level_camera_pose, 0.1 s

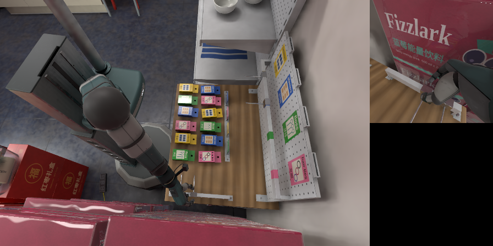R -33 897 56, 52 85 10, 1 11 -99, 21, tips 15 22 124, 15 72 126, 6 43 74. Base. Camera 981, -7 91 41, 100 7 0
R492724264552585510501511401021t500500500i500500500m500500500 B500500500

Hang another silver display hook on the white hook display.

R492729264552585510501511401015t500504500i500495500
